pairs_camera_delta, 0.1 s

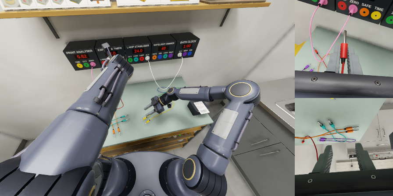R -5 97 695, -76 55 34, 25 74 -62, 42. L -180 -140 519, -41 -21 89, 87 -37 31, 12. Base. Head 0 50. Camera 739, 0 -64 -77

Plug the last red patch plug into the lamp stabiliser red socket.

R: position x=+0 y=+0 z=+0 | L: position x=+19 y=-41 z=-33 rotation rx=+1.4 ry=+3.5 rz=+5.0 grip=-12
